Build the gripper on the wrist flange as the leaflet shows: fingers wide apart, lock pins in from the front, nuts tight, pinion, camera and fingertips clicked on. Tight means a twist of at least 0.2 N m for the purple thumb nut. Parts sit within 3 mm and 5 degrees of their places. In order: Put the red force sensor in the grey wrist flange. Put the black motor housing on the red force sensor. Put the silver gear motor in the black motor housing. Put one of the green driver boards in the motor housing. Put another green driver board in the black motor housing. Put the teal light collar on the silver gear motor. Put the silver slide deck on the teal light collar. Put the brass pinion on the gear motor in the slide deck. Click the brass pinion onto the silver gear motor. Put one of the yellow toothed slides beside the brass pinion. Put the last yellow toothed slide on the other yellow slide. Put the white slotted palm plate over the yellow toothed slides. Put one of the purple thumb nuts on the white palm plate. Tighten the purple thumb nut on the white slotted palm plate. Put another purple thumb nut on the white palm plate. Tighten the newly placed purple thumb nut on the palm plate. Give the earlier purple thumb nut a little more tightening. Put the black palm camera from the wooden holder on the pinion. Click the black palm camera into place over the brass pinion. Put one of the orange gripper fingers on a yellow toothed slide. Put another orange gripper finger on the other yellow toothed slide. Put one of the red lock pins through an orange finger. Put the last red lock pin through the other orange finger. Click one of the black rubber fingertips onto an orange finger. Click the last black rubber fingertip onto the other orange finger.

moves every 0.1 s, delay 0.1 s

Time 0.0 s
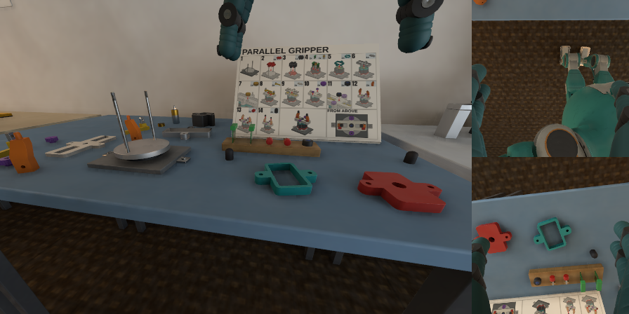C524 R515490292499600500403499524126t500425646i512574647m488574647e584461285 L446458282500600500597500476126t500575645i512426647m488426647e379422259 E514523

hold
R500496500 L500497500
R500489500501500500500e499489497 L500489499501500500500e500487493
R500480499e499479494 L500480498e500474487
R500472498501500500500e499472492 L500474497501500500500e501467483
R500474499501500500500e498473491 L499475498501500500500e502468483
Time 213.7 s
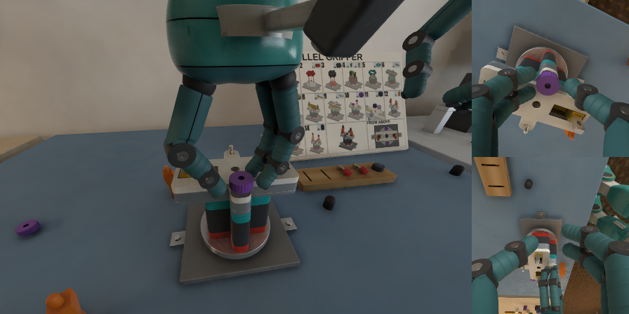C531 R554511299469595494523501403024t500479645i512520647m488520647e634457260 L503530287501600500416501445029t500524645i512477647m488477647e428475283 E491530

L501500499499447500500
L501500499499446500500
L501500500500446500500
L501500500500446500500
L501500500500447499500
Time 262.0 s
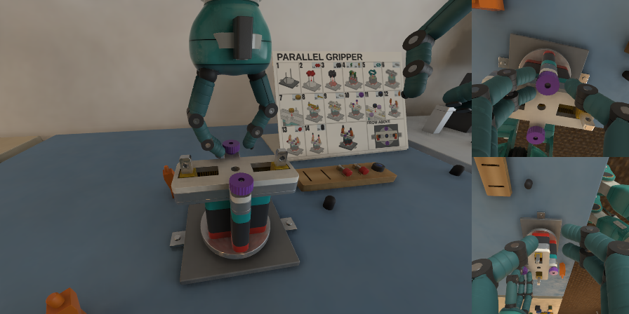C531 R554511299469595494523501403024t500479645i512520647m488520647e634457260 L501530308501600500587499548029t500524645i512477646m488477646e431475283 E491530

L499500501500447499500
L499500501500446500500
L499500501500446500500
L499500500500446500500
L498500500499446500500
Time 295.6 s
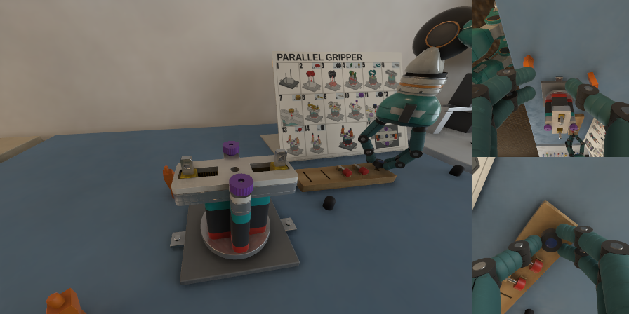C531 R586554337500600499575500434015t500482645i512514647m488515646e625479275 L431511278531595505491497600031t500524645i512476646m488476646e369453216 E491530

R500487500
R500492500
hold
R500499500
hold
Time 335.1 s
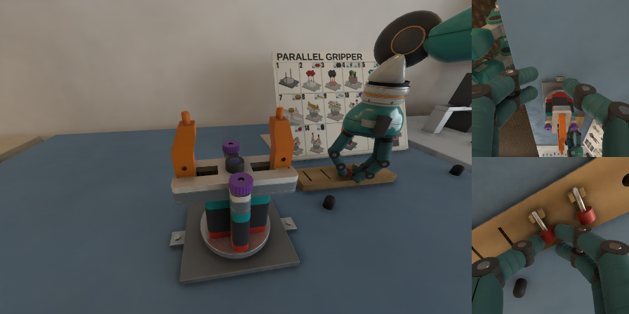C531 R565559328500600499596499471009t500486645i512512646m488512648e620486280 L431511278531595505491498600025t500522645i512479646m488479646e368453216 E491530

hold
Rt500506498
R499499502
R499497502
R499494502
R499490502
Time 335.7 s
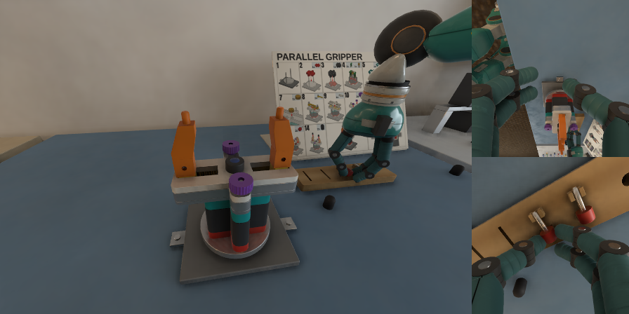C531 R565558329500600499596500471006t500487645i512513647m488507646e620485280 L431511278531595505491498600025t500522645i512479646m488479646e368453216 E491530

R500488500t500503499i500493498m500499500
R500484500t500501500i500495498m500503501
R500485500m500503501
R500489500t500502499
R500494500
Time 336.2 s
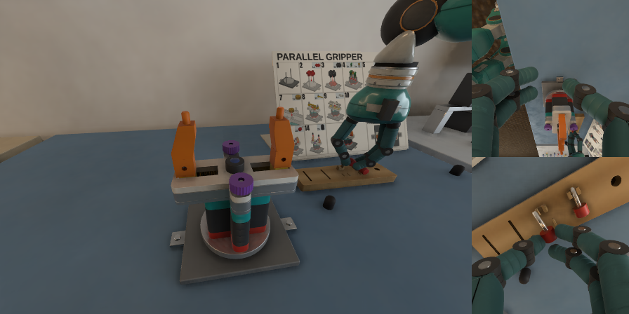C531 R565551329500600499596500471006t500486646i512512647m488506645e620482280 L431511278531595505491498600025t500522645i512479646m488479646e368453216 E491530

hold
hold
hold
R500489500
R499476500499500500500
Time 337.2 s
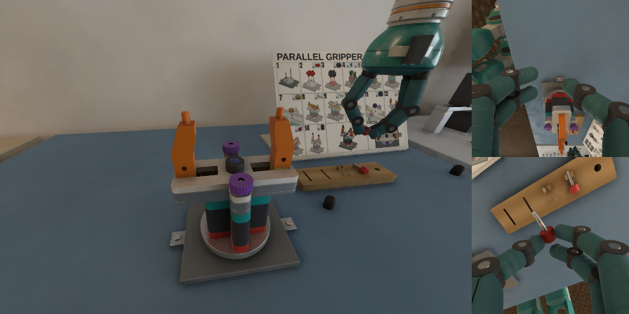C531 R560530322500600499596499470006t500486645i512512647m488506646e622473280 L431511278531595505491498600025t500522645i512479646m488479646e368453216 E491530

R475495460t500504499m500499500
R474500460499500500500i500495498
R474500460t500505498i500494498m500498499
R475500460499501500500t500504498m500499499e490501509
R475500460t500502499i500496499m500501500e487502512
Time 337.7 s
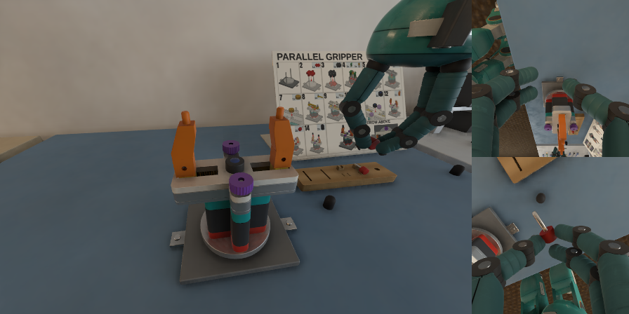C531 R546528300501600498595499470005t500486645i512512647m488505645e619473282 L431511278531595505491498600025t500522645i512479646m488479646e368453216 E491530

R474500459498500500500t500503499i500495498m500501500e483505515
R473500460498500500500t500502499m500501501
R470499466
R466500473499501500500
R464500490t500503499i500496499
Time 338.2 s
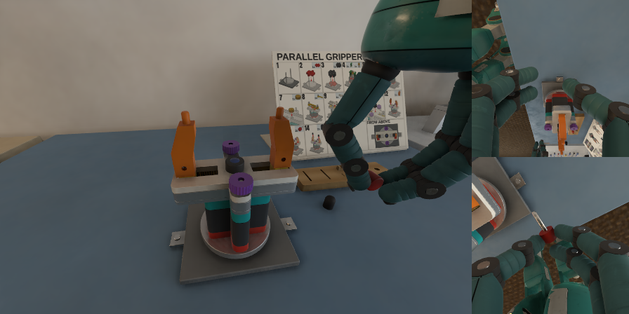C531 R531528280501600497595498469006t500485645i512512647m488506646e604478293 L431511278531595505491498600025t500522645i512479646m488479646e368453216 E491530

R466500507
R475501514499500500500
R484500513
R492500508
L500500500
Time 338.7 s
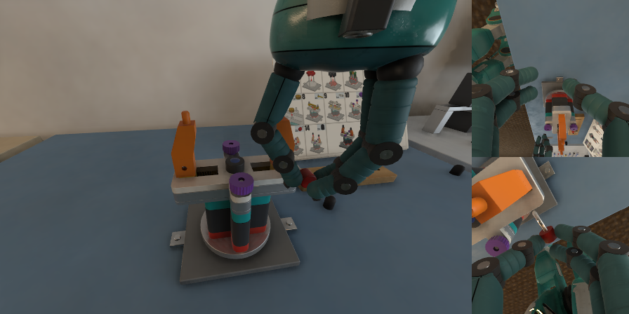C531 R519528285502600496595497469006t500486645i512512647m488506646e591479299 L431511278531595505491498600025t500522645i512479646m488479646e368453216 E491530

hold
R500500500
hold
R499501503
R499503505500501500500
R499504505
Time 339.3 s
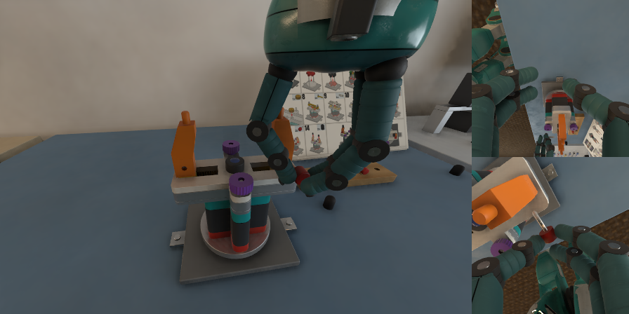C531 R518529286501600496595498468006t500486645i512512647m488506646e591480299 L431511278531595505491498600025t500522645i512479646m488479646e368453216 E491530

R499503504
hold
R500500501
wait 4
R500500501
R500500503
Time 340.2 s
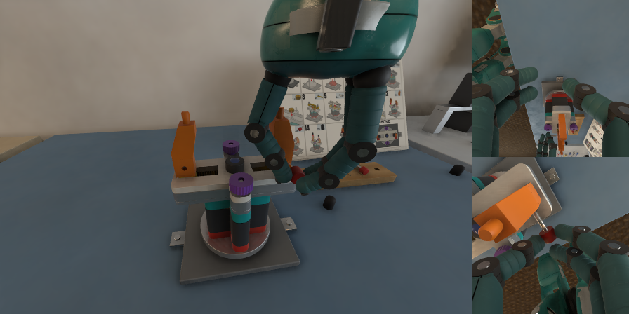C531 R518529288501600496595497468006t500486645i512512647m488506646e591480299 L431511278531595505491498600025t500522645i512479646m488479646e368453216 E491530

R499500504
R499500504
R499500503
R500500503
hold
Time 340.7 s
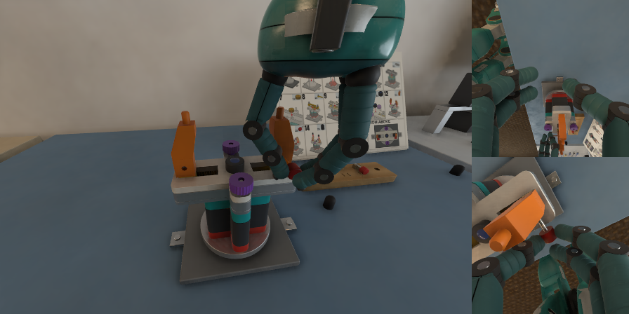C531 R518529289501600496595497468006t500486645i512512647m488506646e591480299 L431511278531595505491498600025t500522645i512479646m488479646e368453216 E491530

hold
hold
R499500503
R499500506
R499500508
R499500509
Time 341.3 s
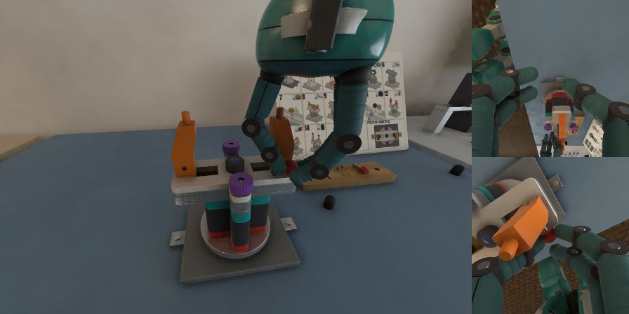C531 R517529292501600496595497468006t500486645i512512647m488506646e591480299 L431511278531595505491498600025t500522645i512479646m488479646e368453216 E491530

R499500507
R499500505
R499500503
hold
hold
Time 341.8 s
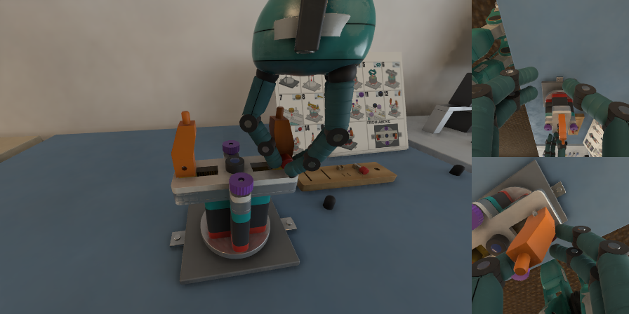C531 R517529294501600496595497468006t500486645i512512647m488506646e591480299 L431511278531595505491498600025t500522645i512479646m488479646e368453216 E491530

Rt500502500
Rt500501500i500499500
Rt500499500i500501500m500501500
Rt500498500i500502500m500503500
Rt500496500i500503500m500504500
Rt500495500i500505500m500505500
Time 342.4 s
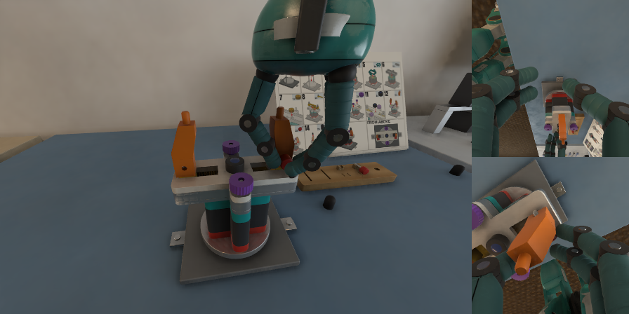C531 R517529294501600496595498468009t500484646i512514647m488507646e591480299 L431511278531595505491498600025t500522645i512479646m488479646e368453216 E491530

Rt500497500m500509501
Rt500499500m500508501
hold
Rm500503500
hold
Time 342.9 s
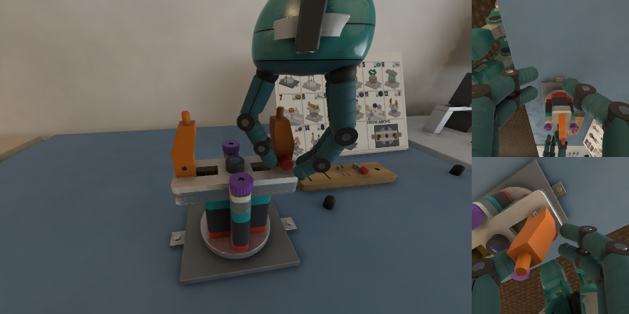C531 R517529294501600496595497468020t500480646i512518647m488517647e591480299 L431511278531595505491498600025t500522645i512479646m488479646e368453216 E491530

R501497498i500500499
R501492495501499501500
R501486492
R501482491501499500500
R501476491
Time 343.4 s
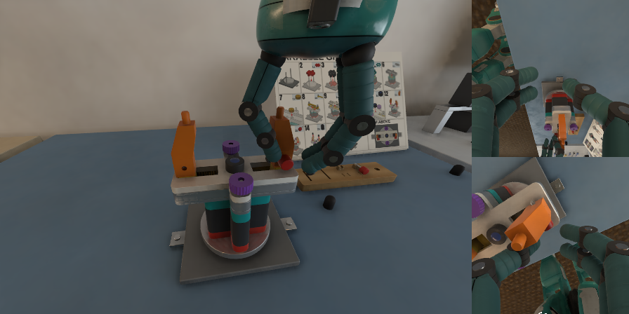C531 R517524291500600498595499469020t500480646i512518646m488518646e591477299 L431511278531595505491498600025t500522645i512479646m488479646e368453216 E491530

R502472491501499500500
R501474493502499500500e500474500
R501479495e501471499
R500488497e501481499
R500496499
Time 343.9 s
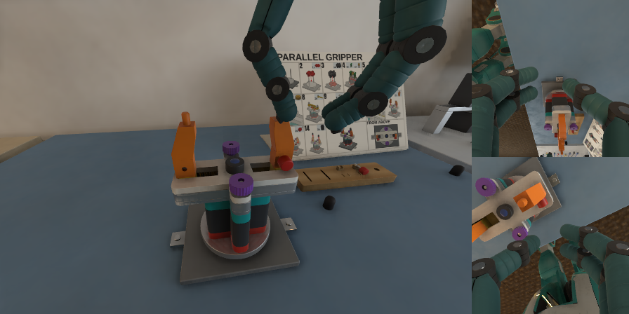C531 R518512288501600500595499470020t500480646i512518646m488518646e591466299 L431511278531595505491498600025t500522645i512479646m488479646e368453216 E491530

R500499500
hold
R501500501t500498500i500503500m500503500
R508497506
R518493513t500498500
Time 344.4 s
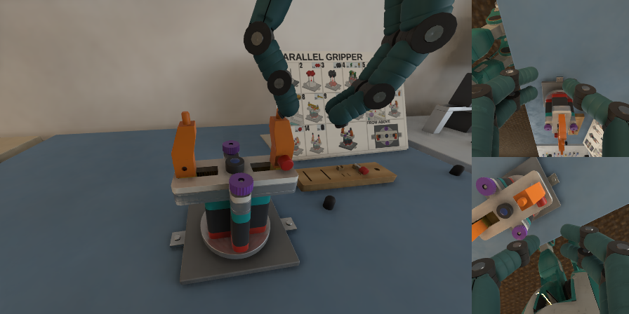C531 R519511289501600500595499470023t500479646i512520646m488520646e593465298 L431511278531595505491498600025t500522645i512479646m488479646e368453216 E491530

R528490520
R534489525
R537491528
R538493529
R538496529
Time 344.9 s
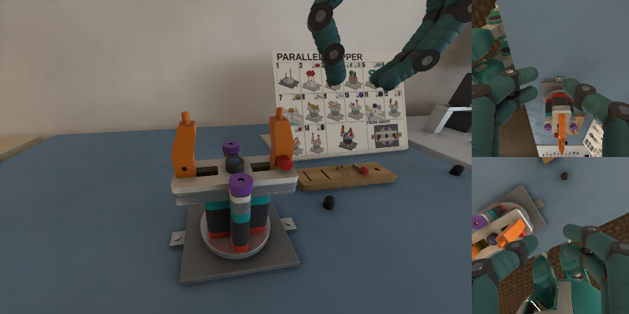C531 R537507302500600499595500470025t500478646i512521646m488521647e610463289 L431511278531595505491498600025t500522645i512479646m488479646e368453216 E491530

R538499529
R538504528
R537509527
R534517526
R531525524
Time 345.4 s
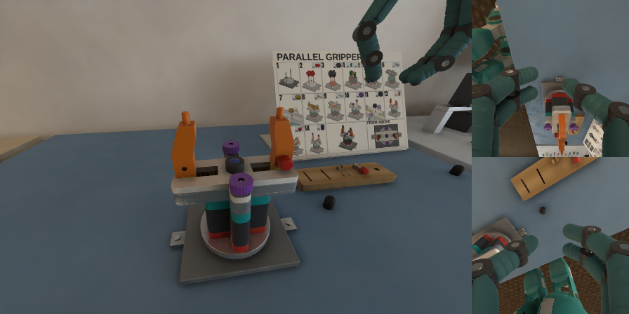C531 R557510317500600499595500470025t500478646i512521646m488521647e621464280 L431511278531595505491498600025t500522645i512479646m488479646e368453216 E491530

R528532520
R524536517
R520540515
R517542514
R515540512e502511498
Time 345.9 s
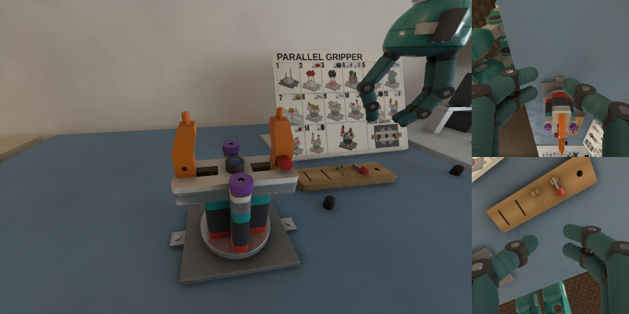C531 R570531327500600499595500470025t500478646i512521646m488521647e625471276 L431511278531595505491498600025t500522645i512479646m488479646e368453216 E491530

R513535510
R510526507
R507519505
R504510503
hold
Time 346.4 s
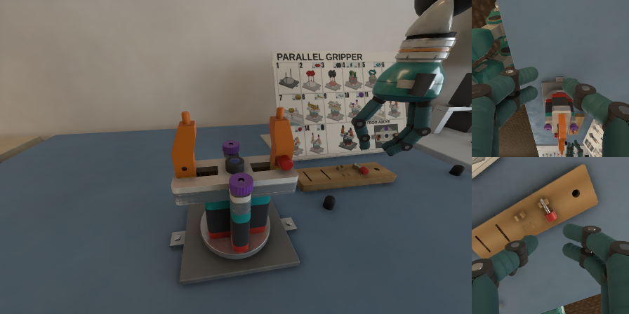C531 R575544330500600499595500470025t500478646i512521646m488521647e625475276 L431511278531595505491498600025t500522645i512479646m488479646e368453216 E491530

hold
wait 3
R500499500
hold
R500499500
hold
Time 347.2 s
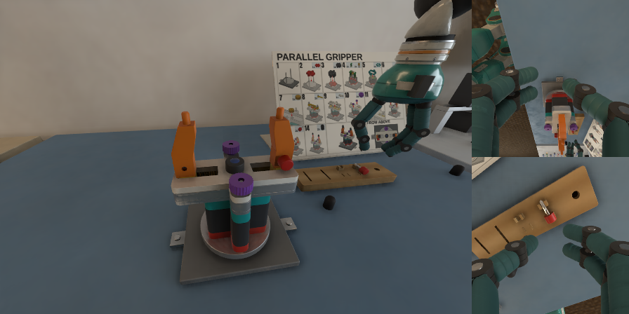C531 R575543330500600499595500470025t500478646i512521646m488521647e625475276 L431511278531595505491498600025t500522645i512479646m488479646e368453216 E491530

hold
R500508500500499500500
R500517500
R500522500
R500523500
R501521500
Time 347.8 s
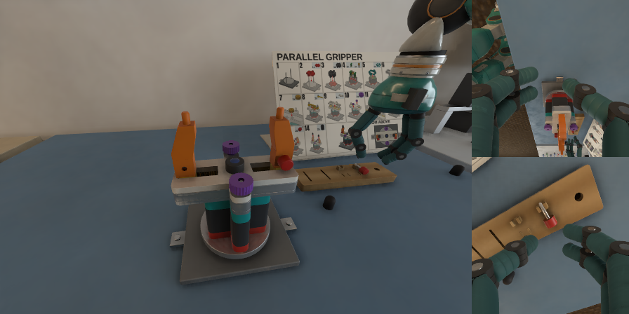C531 R575551330500600499596500471025t500478646i512521646m488521647e624479276 L431511278531595505491498600025t500522645i512479646m488479646e368453216 E491530

R500518500500499500500
R500513500
R500509500
R500505500
hold
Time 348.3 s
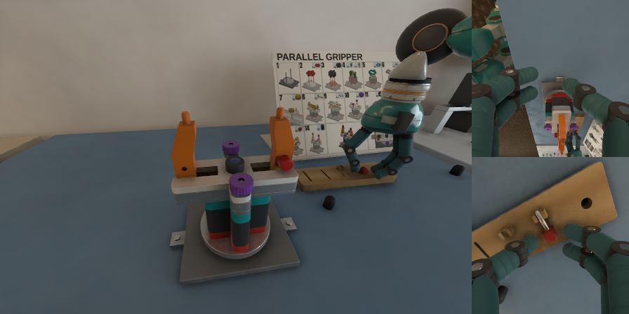C531 R575558330500600499596500471025t500478646i512521646m488521647e623482277 L431511278531595505491498600025t500522645i512479646m488479646e368453216 E491530

hold
Rt500505500i500496500m500496500
Rt500506500m500495500
Ri500496500m500495500
Rt500506500i500496500m500495500
Rt500506500i500496500m500495500
